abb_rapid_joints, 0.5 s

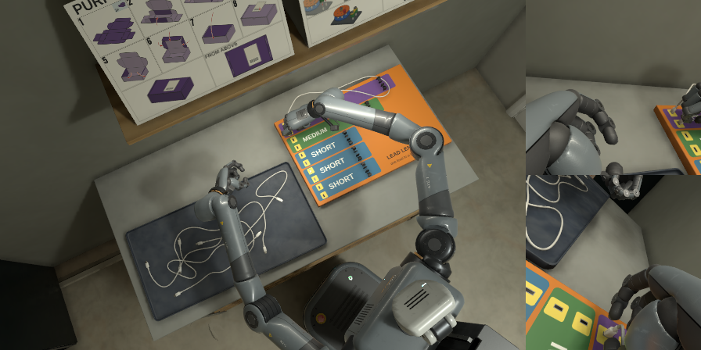R joints 75 73 -86 72 140 -43 -65, 679 -347 48, 16 6 -99, 57 81 14, 9, tips 17 28 108, 25 64 109, 6 43 75, -13 41 67. L joints 63 15 -30 58 77 -65 30, 693 -87 117, -41 -65 -64, -90 39 17, 9, tips 17 -29 108, 26 -65 109, 6 -44 75, -13 -40 67. Torso joints 587. Base. Camera 325 154 1508, 22 -19 -96, -78 -62 -5
T_ROB_R: MoveAbsJ [74.9,72.9,-86.0,71.5,140.2,-42.7,-65.2], vmax, fine, tool0;
T_ROB_R: g_MoveTo 8.7;
T_ROB_R: Set_thumb [17.2,28.4,108.0];
T_ROB_R: Set_index [25.5,63.8,109.1];
T_ROB_R: Set_middle [5.6,43.4,75.3];
T_ROB_R: Set_ring [-13.1,40.5,66.8];
T_ROB_L: MoveAbsJ [62.8,15.2,-30.4,58.4,77.0,-64.9,29.9], vmax, fine, tool0;
T_ROB_L: g_MoveTo 9.1;
T_ROB_L: Set_thumb [17.3,-28.6,107.6];
T_ROB_L: Set_index [25.6,-64.7,108.9];
T_ROB_L: Set_middle [5.6,-43.7,74.9];
T_ROB_L: Set_ring [-13.1,-40.2,66.7];
Set_torso [586.5];
Set_base [0.0,0.0,0.0];

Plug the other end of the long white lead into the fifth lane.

T_ROB_R: MoveAbsJ [81.1,69.1,-93.3,70.5,133.3,-42.8,-47.5], vmax, fine, tool0;
T_ROB_R: g_MoveTo 8.5;
T_ROB_R: Set_thumb [17.1,28.4,107.9];
T_ROB_R: Set_index [25.8,63.9,109.5];
T_ROB_R: Set_middle [5.6,44.0,74.7];
T_ROB_R: Set_ring [-13.4,40.5,66.9];
T_ROB_L: MoveAbsJ [62.8,15.2,-30.5,58.4,77.0,-64.9,29.9], vmax, fine, tool0;
T_ROB_L: g_MoveTo 9.5;
T_ROB_L: Set_thumb [17.4,-28.7,107.6];
T_ROB_L: Set_index [25.9,-65.6,109.0];
T_ROB_L: Set_middle [5.6,-43.9,74.9];
T_ROB_L: Set_ring [-13.2,-40.2,66.2];
